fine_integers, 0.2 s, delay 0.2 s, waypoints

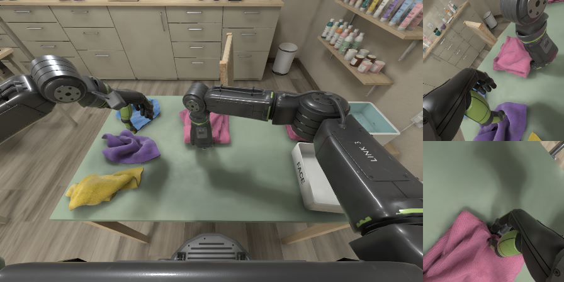R 501 17 25, 61 -1 -79, -79 -6 -61, 0, tips 17 43 122, 25 57 126, 4 57 125, -13 53 122, -27 55 109. L 452 218 161, -1 0 -100, -90 43 0, 51, tips 15 -14 125, 21 -80 125, 4 -80 125, -12 -80 122, -28 -83 109. Base. Head 0 52. Camera 98 2 520, 62 0 -79, 0 -100 0
50078,1653,2537,-19031,18068,-6621,0,1673,4326,12222,2468,5678,12564,350,5748,12482,-1268,5263,12191,-2740,5457,10949,45210,21779,16074,16683,-26522,-10,5147,1451,-1369,12456,2109,-7996,12529,396,-8036,12535,-1204,-8026,12199,-2770,-8262,10888,0,0,0,-15,9062

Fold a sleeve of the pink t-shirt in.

50260,1655,3115,-19027,18071,-6624,0,1880,7008,10827,2026,3901,11808,493,4861,12063,-1268,5163,12191,-2703,5421,10946,45208,21729,16085,16748,-26464,0,5117,1463,-1398,12455,2104,-8067,12531,400,-8046,12533,-1201,-8045,12201,-2765,-8281,10885,-46,-4,-1,-19,9062
